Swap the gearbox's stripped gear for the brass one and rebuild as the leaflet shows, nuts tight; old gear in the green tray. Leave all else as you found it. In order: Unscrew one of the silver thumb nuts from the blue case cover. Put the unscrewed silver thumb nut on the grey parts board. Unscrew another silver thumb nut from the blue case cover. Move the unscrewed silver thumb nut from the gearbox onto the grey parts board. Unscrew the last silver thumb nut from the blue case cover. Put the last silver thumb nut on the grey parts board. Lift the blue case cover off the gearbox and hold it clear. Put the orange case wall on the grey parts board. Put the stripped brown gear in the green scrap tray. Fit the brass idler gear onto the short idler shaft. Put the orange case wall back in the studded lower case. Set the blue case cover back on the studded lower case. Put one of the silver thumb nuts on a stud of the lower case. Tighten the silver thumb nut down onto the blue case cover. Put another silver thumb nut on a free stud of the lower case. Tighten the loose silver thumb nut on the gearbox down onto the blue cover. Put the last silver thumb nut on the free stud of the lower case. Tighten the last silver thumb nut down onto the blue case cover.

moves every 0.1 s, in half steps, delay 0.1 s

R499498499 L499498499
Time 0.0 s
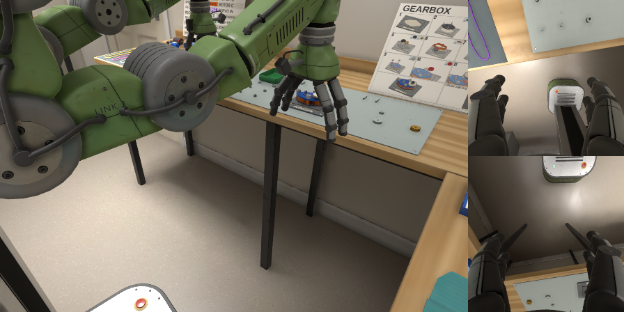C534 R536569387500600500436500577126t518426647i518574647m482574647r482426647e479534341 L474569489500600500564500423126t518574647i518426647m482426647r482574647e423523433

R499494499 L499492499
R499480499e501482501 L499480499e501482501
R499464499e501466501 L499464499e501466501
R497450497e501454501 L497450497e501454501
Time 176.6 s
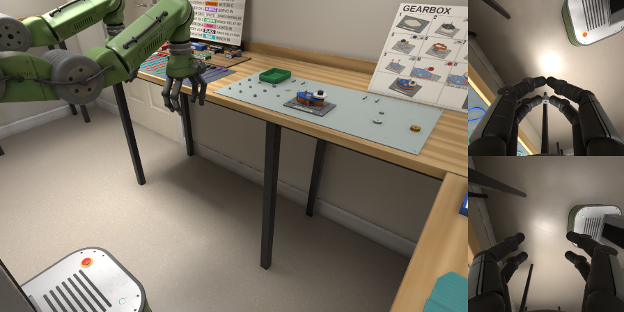C534 R463588453500600500437500422066t518459647i518541647m482541647r482459647e417546395 L400586512500600500411500455000t518507645i518493644m482487646r482513646e346537458

R497470499e501472502 L499470498e501470502
R499470498e501472502 L499470498e501470502
R499470498e501470502 L497470499e501472502
R499470498e501470502 L497470499e501472502
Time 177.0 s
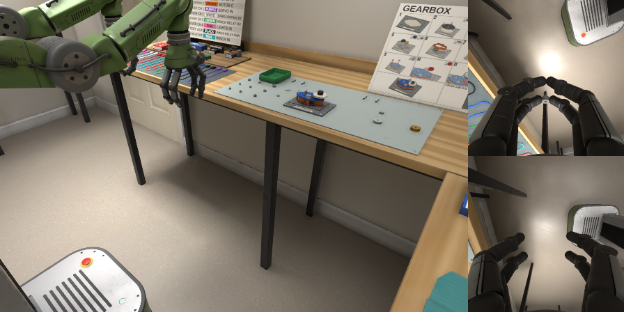C534 R463581453500600500437500422066t518459647i518541647m482541647r482459647e417540395 L400580512500600500411500455000t518507645i518493644m482487646r482513646e346531458

R499472498e501472502 L499472498e501472502
R499470498e501472502 L499470498e501470502
R497470499e501472502 L499470498e501470502
R497476499e501474502 L499476498e501474502
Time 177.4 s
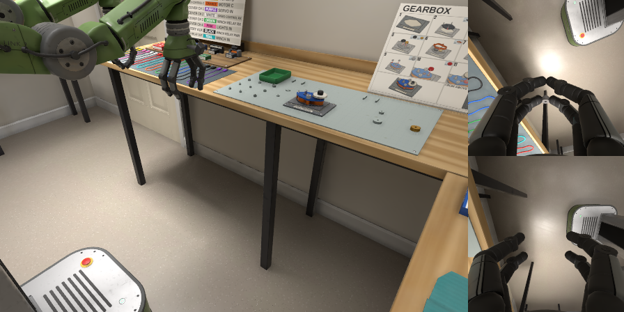C534 R463575454500600500437500422066t518459647i518541647m482541647r482459647e417534395 L400574512500600500411500455000t518507645i518493644m482487646r482513646e346525458

R499484498e500480500 L499484498e500480500
R499492498
Re501496502 L499496498e501498502
hold
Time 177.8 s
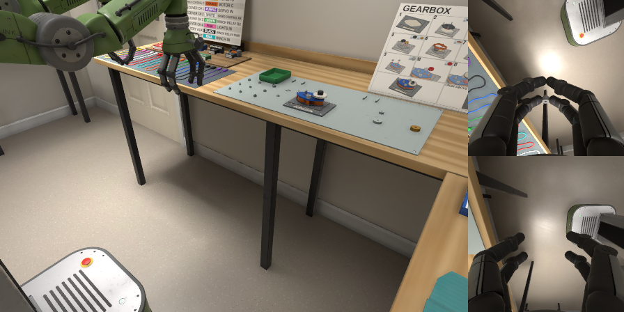C534 R463574454500600500437500422066t518459647i518541647m482541647r482459647e417531395 L400572512500600500411500455000t518507645i518493644m482487646r482513646e346522458

hold
hold
B501499500
B505496500
B512491500
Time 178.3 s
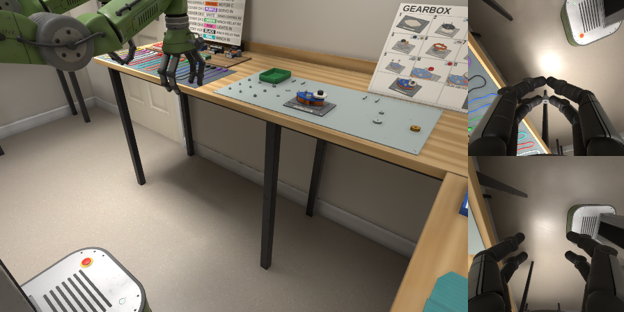C534 R463573454500600500437500422066t518459647i518541647m482541647r482459647e417531394 L400572512500600500411500455000t518507645i518493644m482487646r482513646e346522458

B520485500
B527480500
B533475501
B538470501
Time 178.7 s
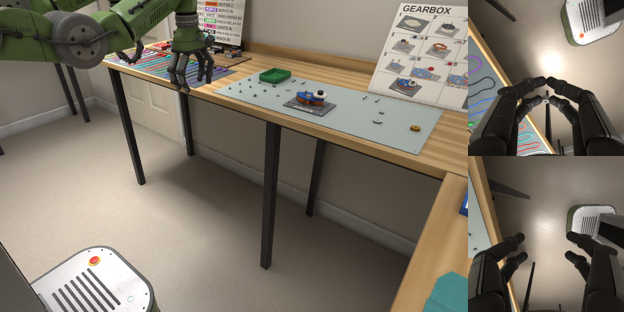C534 R471573456500600501437501422066t518459647i518541647m482541647r482459647e426531397 L408571514500600500411500455000t518507645i518493644m482487646r482513646e356522460

B543466500
B547463500
B551461501
B554458501
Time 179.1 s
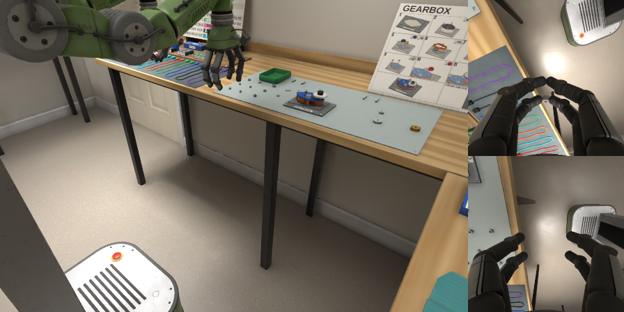C534 R498573462500600500437500422066t518459647i518541647m482541647r482459647e456531404 L435572520500600500411500455000t518507645i518493644m482487646r482513646e385522467

B555457500
B555457500
B555457501
B554458501
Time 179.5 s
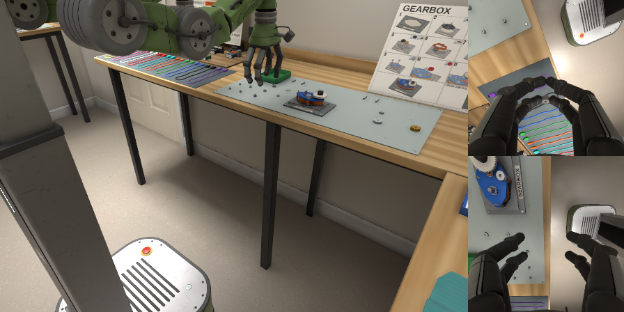C534 R524574468500600500437500422066t518459647i518541647m482541647r482459647e478531409 L461572526500600500411500455000t518507645i518493644m482487646r482513646e407522472

B552459500
B549462500
B545465501
B540469501
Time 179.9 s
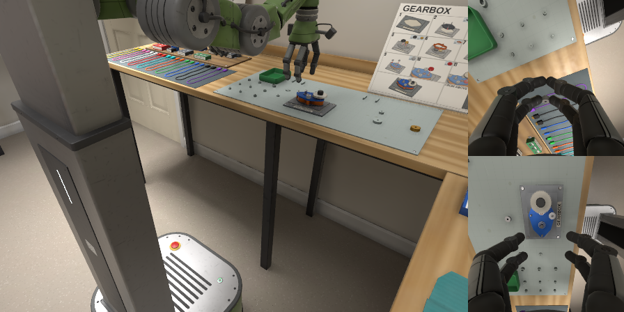C534 R555574476500600500437500422066t518459647i518541647m482541647r482459647e511531417 L492572533500600500411500455000t518507645i518493644m482487646r482513646e440522480

R494496499 B534473500
B528478500
B522483500
B515488500
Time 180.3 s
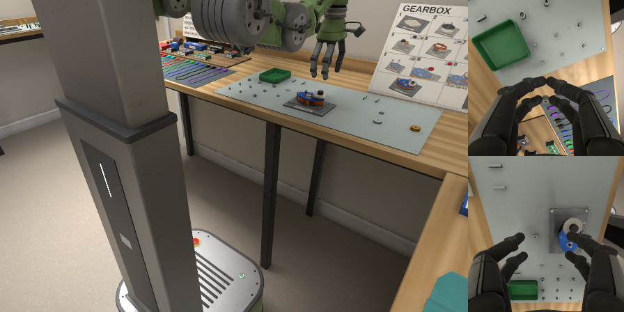C534 R572574480500600500437500422066t518459647i518541647m482541647r482459647e527531420 L509572537500600500411500455000t518507645i518493644m482487646r482513646e456522483

B508494500
hold
hold
hold
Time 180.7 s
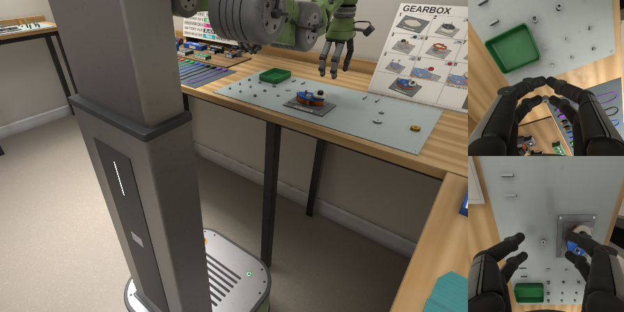C534 R576573481500600500437500422066t518459647i518541647m482541647r482459647e530531421 L512572538500600500411500455000t518507645i518493644m482487646r482513646e458522484

hold
hold
hold
hold
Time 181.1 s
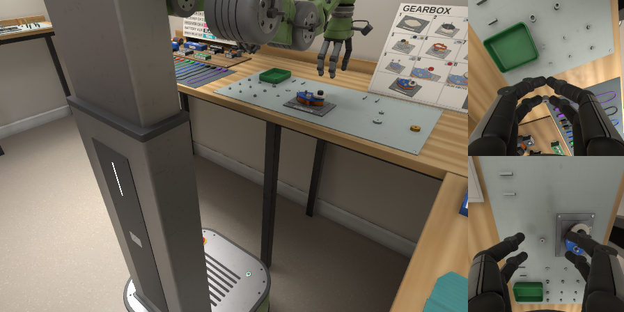C534 R575573481500600500437500422066t518459647i518541647m482541647r482459647e530531421 L512572538500600500411500455000t518507645i518493644m482487646r482513646e459522484

hold
hold
hold
hold
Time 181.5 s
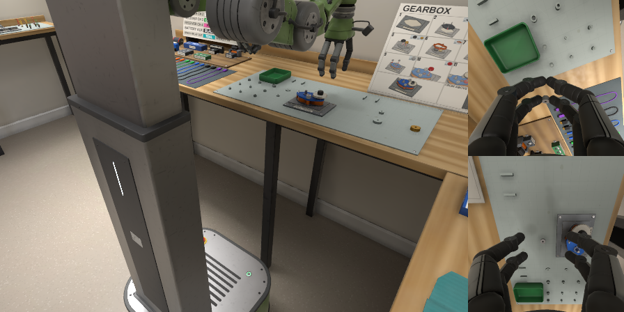C534 R575573481500600500437500422066t518459647i518541647m482541647r482459647e530531421 L512572538500600500411500455000t518507645i518493644m482487646r482513646e459522484

hold
R512498485 L510500489500506500500
R527498467e502496496 L521500477500514500500e511514498
R539496453 L531498467500522500500e516514495
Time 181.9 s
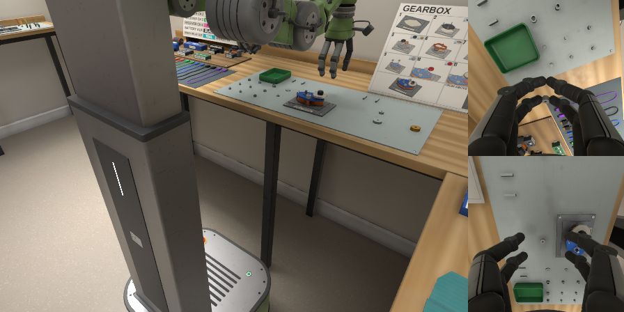C534 R577573479500600500437500422066t518459647i518541647m482541647r482459647e530530420 L514572537500600500410500457000t518507645i518493644m482487646r482513646e459523484

R547496443 L540496461500530500500e517506494
R556494435 L548498452500542500500e521498492
R561496427500502500500 L554500446500552500500
R564496425 L555498445500560500500
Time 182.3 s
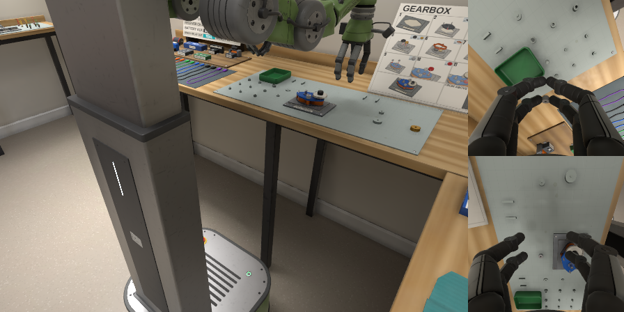C534 R588572466499600501437500422066t518459647i518541647m482541647r482459647e533529416 L523572528499600500402499482000t518507645i518493644m482487646r482513646e464524482

R563496426 L556498446499566498500
R562494429499502498500 L553498449499568498500
R560494430 L551498452499570498500
R554496439 L549500453500570500500
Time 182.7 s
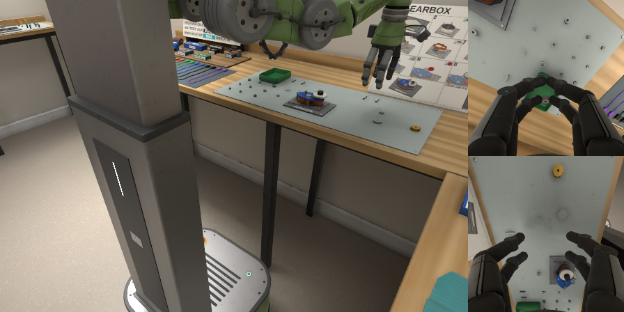C534 R602572451499600501436500423066t518459647i518541647m482541647r482459647e538527413 L535572517500600500405500531000t518507645i518493644m482487646r482513646e470524480

R543496448 L548500456500570500500
R531496459 L548498459499568498500
R523496472 L550498460499568498500
R510496486 L552502459499570498500
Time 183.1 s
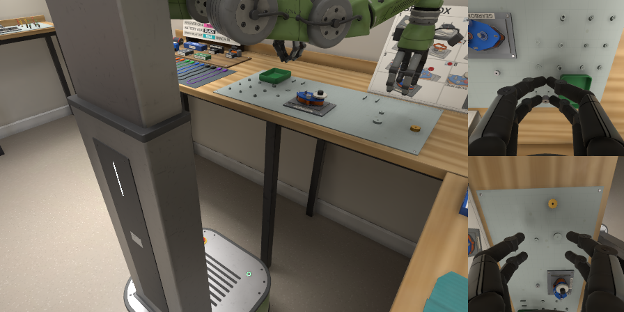C534 R612571440499600501436500423066t518459647i518541647m482541647r482459647e542526411 L546572508500600500433500574000t518507645i518493644m482487646r482513646e478525478

L551512461500570500500
R497498499 L542534469502568499500
R497498499499500498500 L529558482501564497500
L513570494499556498500
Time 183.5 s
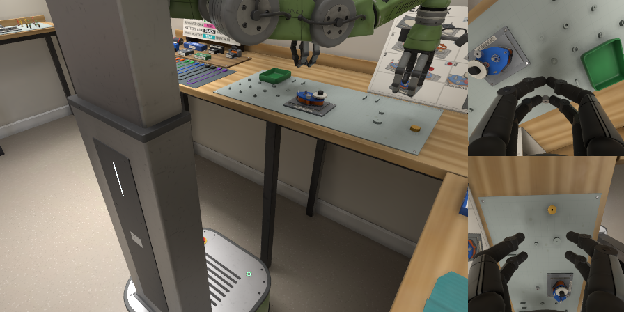C534 R613571439500600501436500423066t518459647i518541647m482541647r482459647e543526411 L557577501499600501478499598000t518507645i518493644m482487646r482513646e485528477

L502570503499546498500
L496560505501534497500
L496548505501524497500
L497534502499516498500
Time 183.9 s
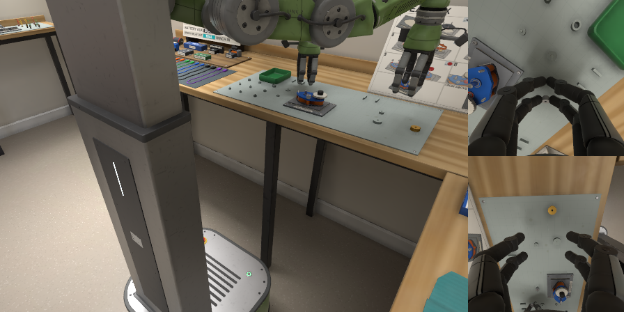C534 R613571439500600500436500423066t518459647i518541647m482541647r482459647e542526411 L558591501500600500510500600000t518507645i518493644m482487646r482513646e485534477

L497522502499510498500
L497510502502504499500
hold
hold
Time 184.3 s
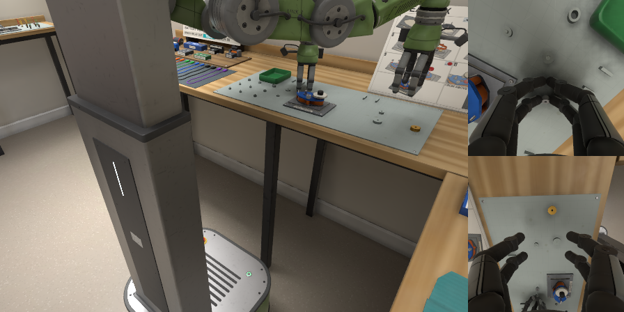C534 R613571439500600500436500423066t518459647i518541647m482541647r482459647e542526411 L558596501500600500516500599000t518507645i518493644m482487646r482513646e485535477

hold
L497500499
R496498500
R494496499 L494500499
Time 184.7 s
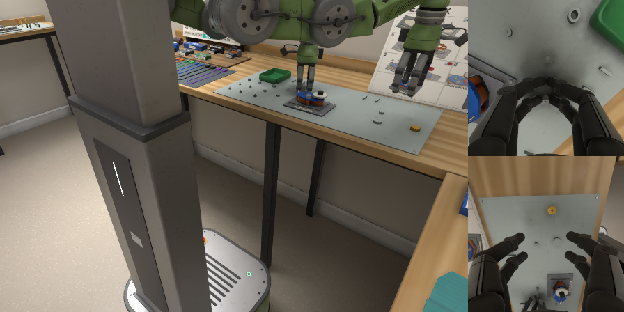C534 R613571439500600500436500423066t518459647i518541647m482541647r482459647e542526411 L558596501500600500516500599000t518507645i518493644m482487646r482513646e485535477

hold
hold
hold
Lt501500500m500507498r500493498
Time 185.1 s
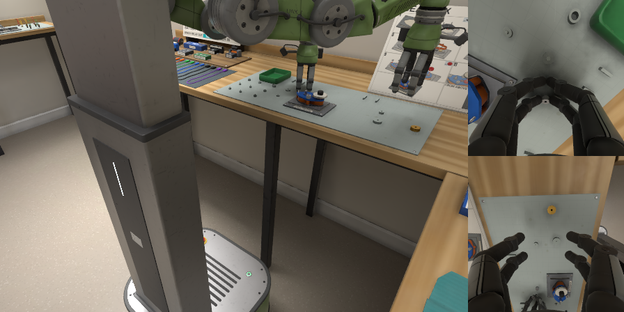C534 R612571439500600500436500423066t518459647i518541647m482541647r482459647e542526411 L558596501500600500516500599000t518507645i518493644m482487646r482513646e484535477

Lt500504501i500497501m500503499r500497499
Lt500510502i500491502m500497500r500504500
Lt500512501i500488502m500494500r500507500
Lt500509501m500493500r500507500
Li500494501m500493501r500506501
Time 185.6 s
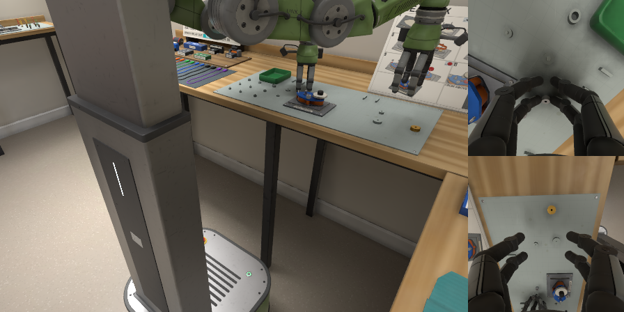C534 R612571439500600500436500423066t518459647i518541647m482541647r482459647e542526411 L558596501500600500516500599016t518517646i518485646m482484646r482517646e484535477

Li500495501r500505501
hold
Li500496501m500497501
L497502499
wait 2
L497496499i500497501m500498501r500501501e501504502
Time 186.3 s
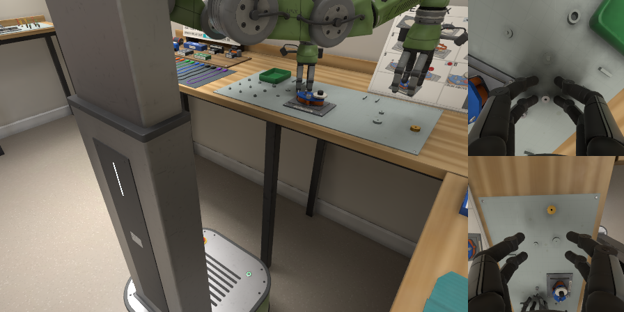C534 R612571439500600500436500423066t518459647i518541647m482541647r482459647e542526411 L558595501500600500516500599023t518520647i518480646m482479646r482521647e485535477

L497492499e503502501
L497482499i500499500m500500501r500499500e503498501
L497472499500502500500t500497500i500504499m500504499r500496499
L497464499500508500500t500495500i500507499m500507499r500493499
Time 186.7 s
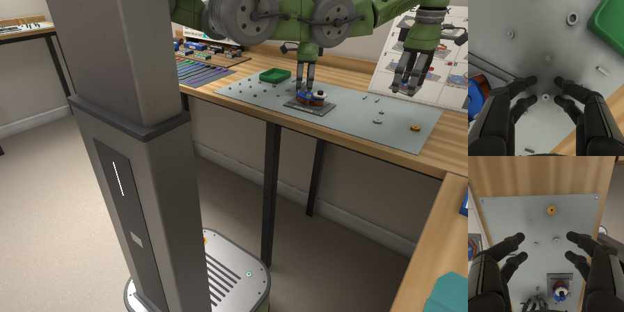C534 R613571439500600500436500423066t518459647i518541647m482541647r482459647e542526411 L558592501500600500517500599024t518519647i518479647m482478647r482521647e485535477

L497456495500516500500t500495500m500507499
L492450479500526500500t500495500i500505500m500506500r500495500
L489452460500538500500t500495500i500505500m500505500r500495500
L486468438500552500500t500495500i500505500m500505500r500495500
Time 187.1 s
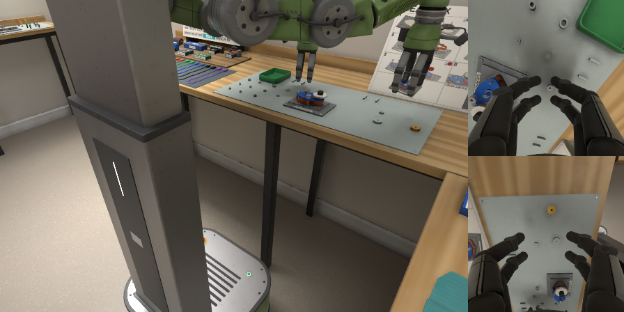C534 R612571439500600500436500423066t518459647i518541647m482541647r482459647e542526411 L557584498500600501531499595012t518514647i518485647m482485647r482515647e484533476

L483484423500560500500t500495500i500505500m500505500r500495500
L481494416498562501500t500495500i500505500m500505500r500495500
L482498417498558501500t500495500i500505500m500505500r500495500
L485502427498548501500t500496500i500505500m500505500r500495500
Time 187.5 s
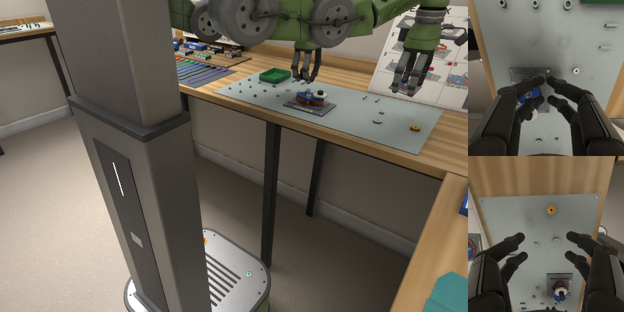C534 R612571439500600500436500423066t518459647i518541647m482541647r482459647e542526411 L554581479500600500572500569000t518507647i518491647m482492647r482509647e479536467

L487504437500538500500t500499499i500502499m500502499r500498499
L489506452500524500500t500495498i500508497m500507497r500493497
L490512469498514501500i500507497m500506497r500494497
L495522484i500506498
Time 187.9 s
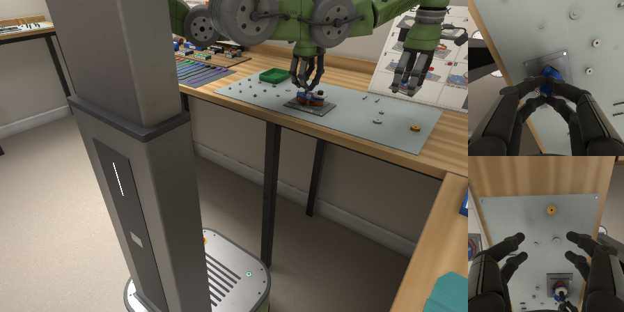C534 R612571439500600500436500423066t518459647i518541647m482541647r482459647e542526411 L552582469500600500585500553000t518505647i518493646m482494646r482507646e477537463

L497532495500494500500r500495498
L491522496500452500500
L483518492500406500500m500506499e485504498
L484518489501384502500t500497498i500505498m500505499e487504494
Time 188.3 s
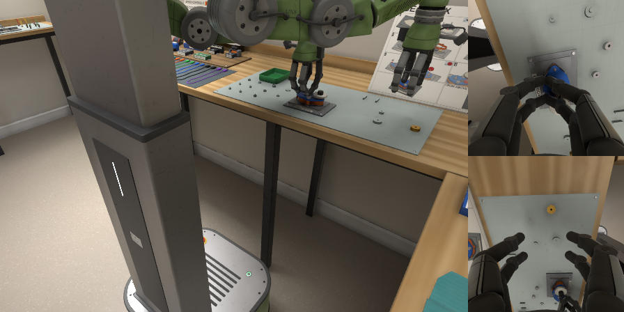C534 R612571439500600500436501423066t518459647i518541647m482541647r482459647e542526411 L551585468501600500571499571000t518505647i518493647m482494645r482506645e476538463

L486518485499378503500r500496499
L489518483499376503500
L494518483499376503500
L498516482498378504500m500504499r500497499
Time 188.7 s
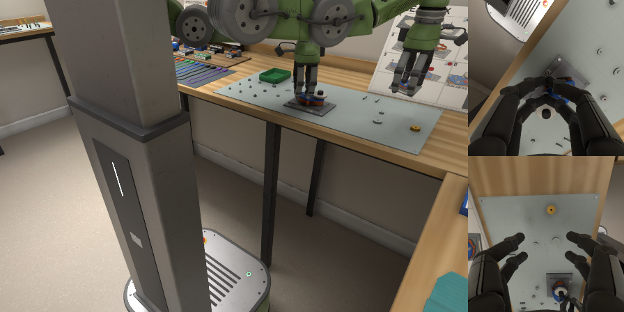C534 R612571439500600500436501423066t518459647i518541647m482541647r482459647e542526411 L550585463502600500479500598000t518505646i518493647m482494645r482506645e473536461

L502516485498378504500
L506516487498378504500
L508514490498386504500
L504500495498428504500
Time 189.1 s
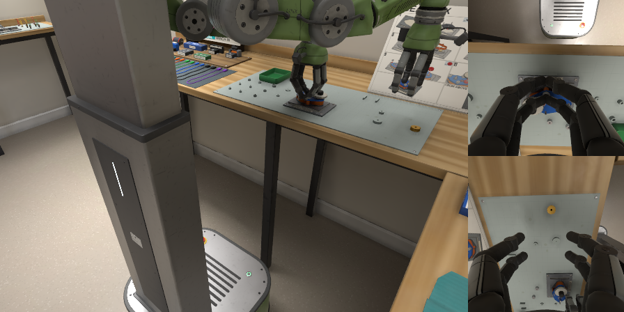C534 R612571439500600500436501423066t518459647i518541647m482541647r482459647e542526411 L553585460501600501412501547000t518505646i518493647m482494645r482506645e475531460

L496486500499480503500m500503500r500497500
L489484505498542501500i500504498
Re500498500 L485488509500592500500e495518503
L484496512500616500500t500497499
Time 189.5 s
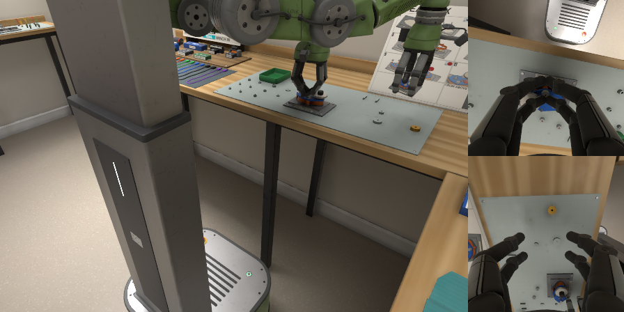C534 R613571439500600500436500423066t518459647i518541647m482541647r482459647e542526411 L552583461500600500425500566000t518505646i518493647m482494646r482507646e474531461

L485498514500620500500
L492498517500620500500
L496500517501620502500
L502500518501620502500
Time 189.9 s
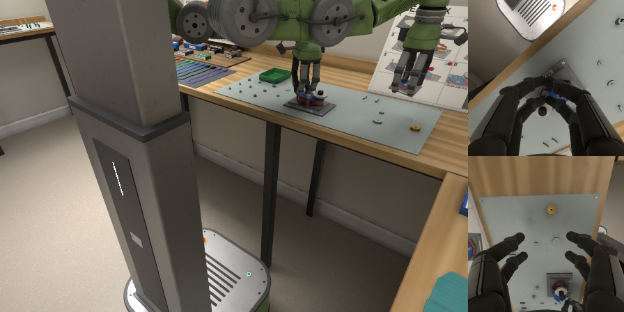C534 R612571439500600500436500423066t518459647i518541647m482541647r482459647e542526411 L550582465500600500504500600000t518505647i518493646m482494646r482507646e474535462

L503500517500620500500t500498498
L505498516500620500500
L507500512502612499500
L504516507502570499500
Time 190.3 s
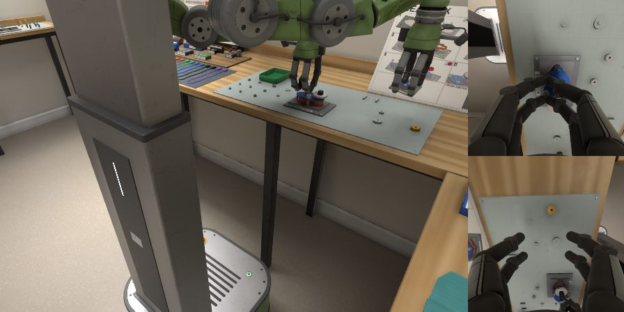C534 R612571439500600500436500423066t518459647i518541647m482541647r482459647e542526411 L552583468500600500579500561000t518506646i518493646m482494646r482507646e477538463

L498528501500516500500t500497499
L491522496500454500500
L485518491500406500500m500504499r500497499e483504496
L484518486501382502500e485502495
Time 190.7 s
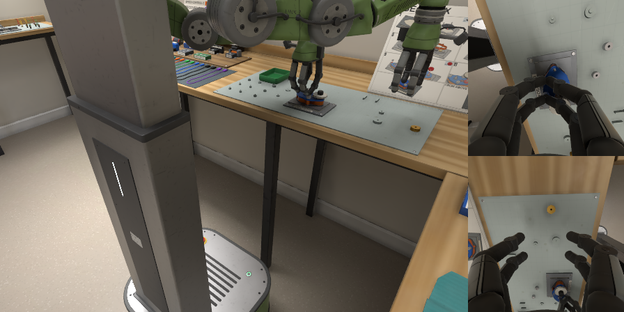C534 R612571439500600500436501423066t518459647i518541647m482541647r482459647e542526411 L551585467501600500563499578000t518506646i518493646m482493645r482506645e475539463

L488518484499376503500e490498492
Re503506501 L491518482499378503500
L496516482499378503500
L498516482499378503500
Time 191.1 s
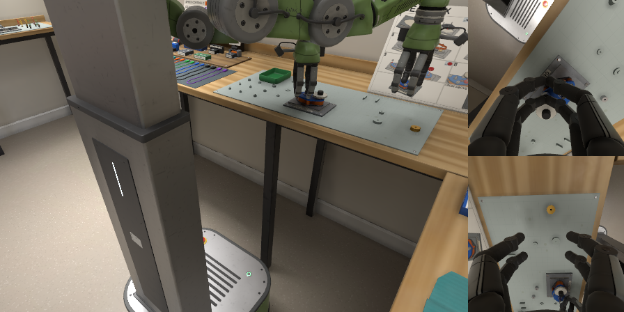C534 R612571439500600500436500423066t518459647i518541647m482541647r482459647e543526411 L550585463502600500480500598000t518506646i518493646m482493645r482506645e473537462

L502516485499376503500
L508516486498376504500
L510514489498386504500
L505500497499428503500
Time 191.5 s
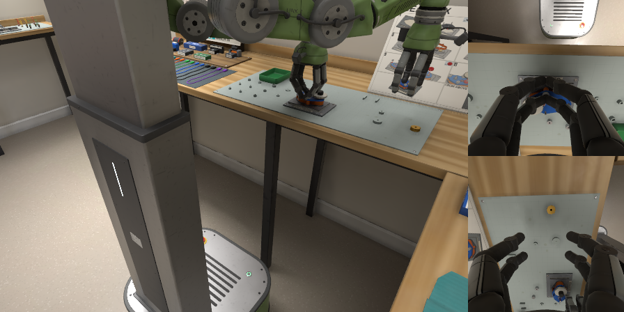C534 R612571439500600500436501423066t518459647i518541647m482541647r482459647e543526411 L553585460501600501412501547000t518506646i518493646m482494645r482506645e475532460

L498486501499480503500i500503499r500497500
L489484505498542501500t500498499m500503499
L484488508498592501500
L483496511500614500500e493522504
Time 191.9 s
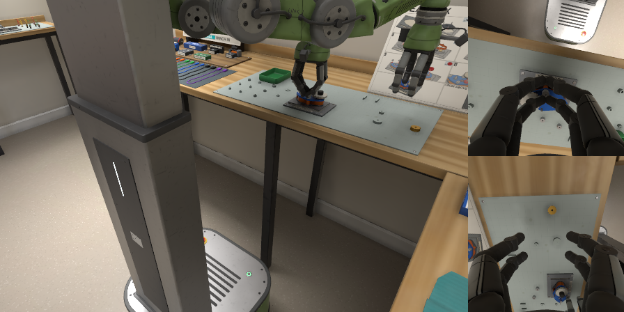C534 R613571439500600500436500423066t518459647i518541647m482541647r482459647e542526411 L552583461500600500418500558000t518506646i518493646m482494646r482507646e475531461

L487498513500620500500
L492500517500620500500
L497498518500620500500
R498500501 L499500517500620500500
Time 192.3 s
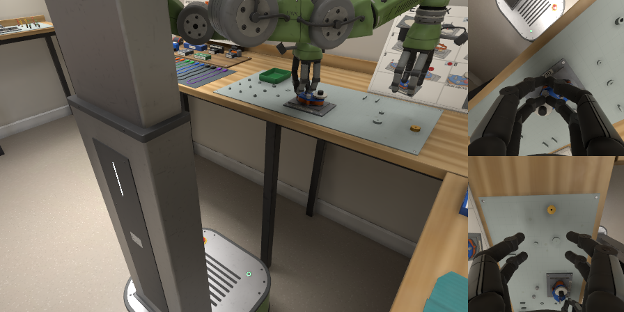C534 R612571439500600500436500423066t518459647i518541647m482541647r482459647e543527411 L550583465500600500504500600000t518506646i518493646m482493646r482507646e474536462

L503498517500618500500
L507498515500620500500
L507502512502612499500t500497499
L504516507502570499500
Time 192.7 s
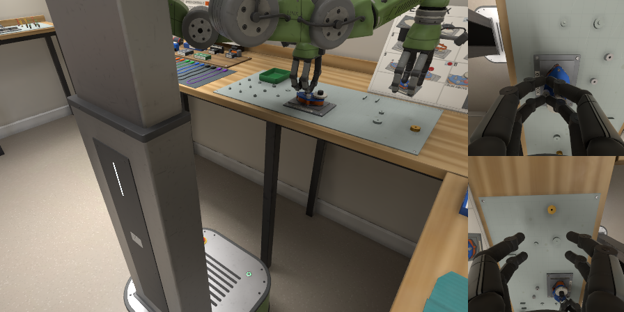C534 R612571439500600500436500423066t518459647i518541647m482541647r482459647e542527411 L552583468500600500579500561000t518506646i518493646m482493646r482507646e477539463

L498528501500518500500
L491522496500454500500
L483518492500404500500i500503498r500498499e485506495
L484518486501382502500e485504495
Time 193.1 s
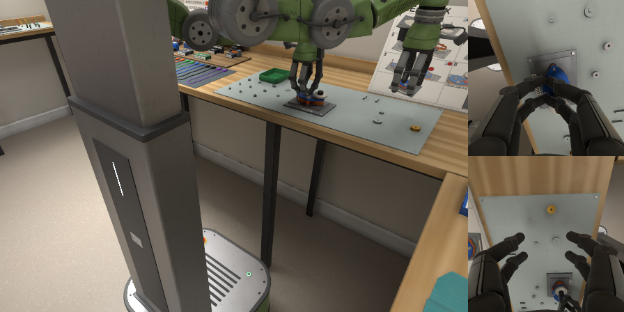C534 R612571439500600500436501423066t518459647i518541647m482541647r482459647e543527411 L551585467502600499563499578000t518506646i518493646m482493645r482506645e475540463

L487516482500378504500e490500492
L491516482499378503500
L494516483499378503500
L498516482499378503500
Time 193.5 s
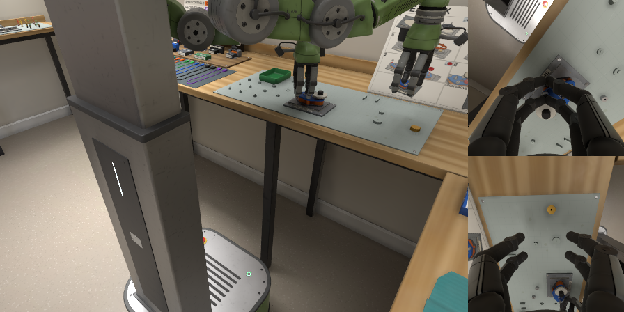C534 R612571439500600500436500423066t518459647i518541647m482541647r482459647e543526411 L550585464502600500480500598000t518506646i518493646m482493645r482506644e474538462

L501516483499376503500
L508516486498376504500r500498500
L510514489498384504500
L504498495499428503500
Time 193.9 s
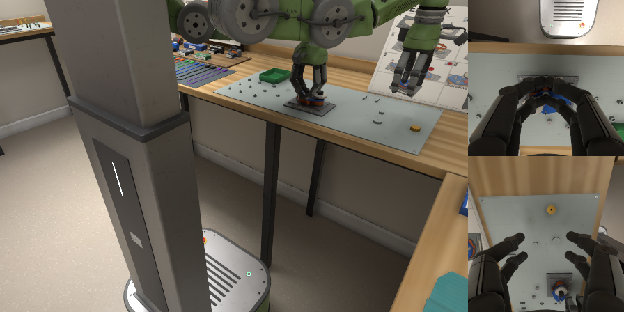C534 R612571439500600500436501423066t518459647i518541647m482541647r482459647e543526411 L552585461501600501417501555000t518506646i518492646m482494644r482506644e475534461

L497484499499472503500r500498500
L497484502
L498490504
L497496502
